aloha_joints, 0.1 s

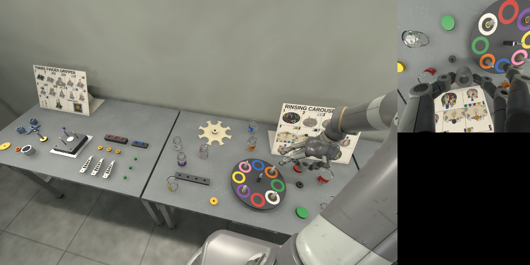R joints 31 25 10 110 -18 53 -114, 530 -180 184, 1 3 -100, 14 99 3, 33, tips 0 -28 176, 30 95 176, 0 28 178, -30 95 176. Torso joints 747. Base. Camera 16 176 855, 64 17 -75, 25 -97 0
[0.534, 0.432, 0.182, 1.927, -0.308, 0.920, -1.991, 0.21, 0.000, -0.028, 0.176, 0.030, 0.095, 0.176, 0.000, 0.028, 0.178, -0.030, 0.095, 0.176, 0.747, 0.000, 0.000, 0.000]

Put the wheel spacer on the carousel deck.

[0.474, 0.365, 0.216, 2.037, -0.291, 0.878, -1.925, 0.12, 0.000, -0.015, 0.171, 0.030, 0.095, 0.176, 0.000, 0.005, 0.170, -0.030, 0.094, 0.176, 0.747, 0.000, 0.000, 0.000]
